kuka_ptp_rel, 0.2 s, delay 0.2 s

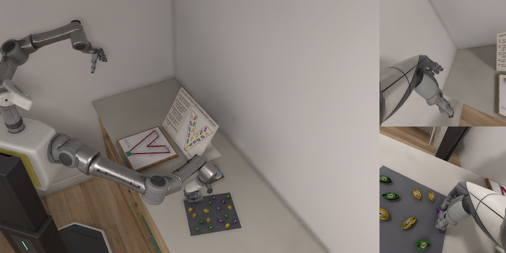R joints -13 77 -4 78 102 -86 -127, 290 -730 16, 6 -20 -98, -29 93 -21, 2, tips 17 36 122, 19 61 123, 7 47 78, -11 43 69. L joints 109 34 -70 72 -103 87 -119, 672 -54 492, 0 0 -100, -100 0 0, 104, tips 9 10 133, 25 -112 135, 6 -113 135, -11 -113 131. Torso joints 773. Base. Camera -747 -995 1547, 70 20 -68, 29 -96 1

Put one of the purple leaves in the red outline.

R: PTP_REL {A1 -0.68, A2 1.62, A3 1.81, A4 2.34, A5 2.08, A6 -0.56, A7 4.06}
R: GRIP(0.0)
L: PTP_REL {A1 -0.01, A2 -0.03, A3 -0.01, A4 -0.07, A5 -0.01, A6 -0.02, A7 -0.04}
